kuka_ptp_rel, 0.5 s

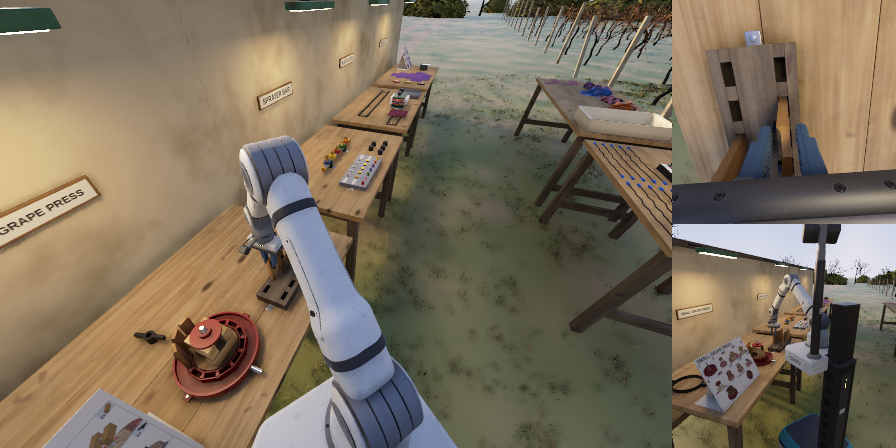R joints -1 46 97 0 37 -127, 627 13 133, 0 0 -100, 79 61 0, 24. Torso joints 605. Base. Camera -4 108 844, 64 -38 -67, -50 -86 0

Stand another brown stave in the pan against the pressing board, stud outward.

GRIP(0.0)
